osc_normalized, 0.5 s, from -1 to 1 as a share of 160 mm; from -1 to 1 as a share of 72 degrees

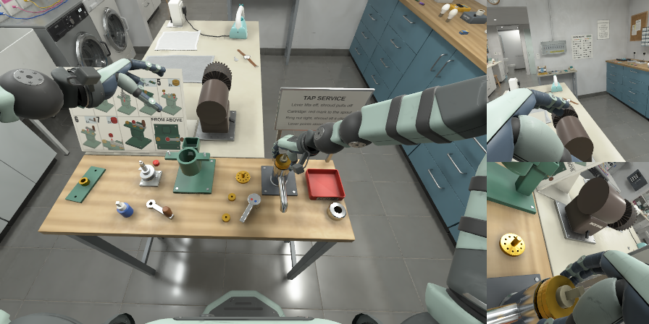R 524 -123 120, 0 2 -100, 80 60 1, 50, tips 13 7 104, 20 69 105, 6 70 106, -8 34 49. L 526 182 374, 24 -73 -64, -97 -10 -24, 81, tips 13 11 103, 20 -89 104, 5 -89 105, -8 -34 55. Base. Head 0 53. Camera 127 0 644, 60 0 -80, 0 -100 0

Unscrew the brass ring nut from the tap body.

[0.004, 0.011, -0.004, 0.001, 0.014, -0.790, -0.09, -0.001, 0.051, 0.000, 0.000, -0.031, -0.001, 0.000, -0.029, -0.004, 0.000, -0.001, 0.031, 0.002, 0.006, -0.002, 0.000, 0.000, 0.000, -1.00, 0.000, 0.000, 0.000, 0.000, 0.000, 0.000, 0.000, 0.000, 0.000, 0.000, 0.000, 0.000, 0.000, 0.000, 0.000, 0.000, 0.000]
